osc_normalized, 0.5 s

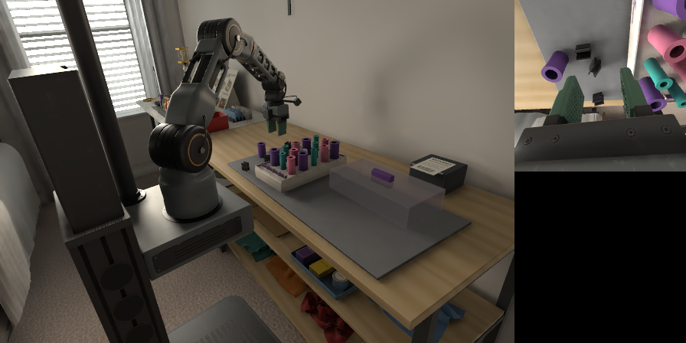R 530 219 140, 1 -1 -100, 2 -100 1, 48. Base. Camera -175 -673 510, 50 75 -43, 81 -59 -8

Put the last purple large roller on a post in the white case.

[-0.089, 0.471, -0.242, 0.000, 0.008, 0.000, -0.02, 0.000, 0.000, 0.000]
